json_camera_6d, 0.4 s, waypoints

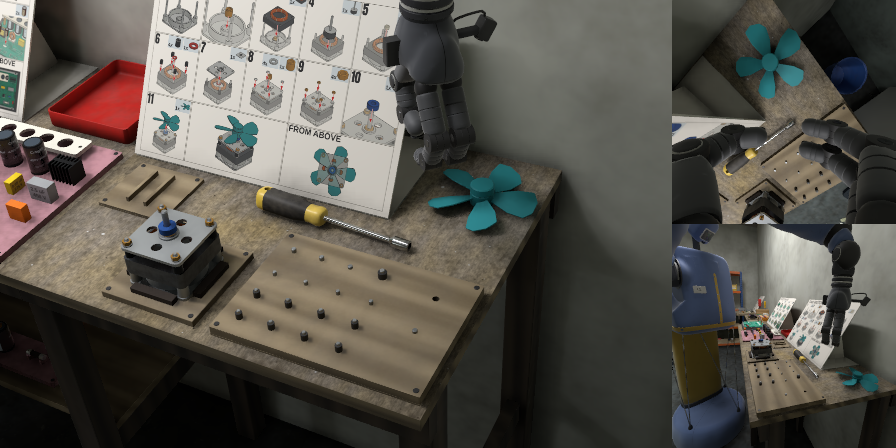R 108 -94 1154, 5 79 61, 30 57 -76, 38, tips 0 -31 158, 15 30 160, -15 29 160. Camera 766, -7 -78 -62
{"arm": {"position": [0.108, -0.094, 1.154], "rotation": [0.951, -0.225, 0.211, 0.304, 0.574, -0.760], "gripper": 0.038, "thumb": [0.000, -0.031, 0.158], "index": [0.015, 0.030, 0.160], "middle": [-0.015, 0.029, 0.160]}}

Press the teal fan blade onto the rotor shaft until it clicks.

{"arm": {"position": [0.177, -0.109, 1.210], "rotation": [0.964, -0.207, 0.165, 0.257, 0.578, -0.775], "gripper": 0.038, "thumb": [0.000, -0.031, 0.158], "index": [0.015, 0.029, 0.160], "middle": [-0.015, 0.030, 0.160]}}
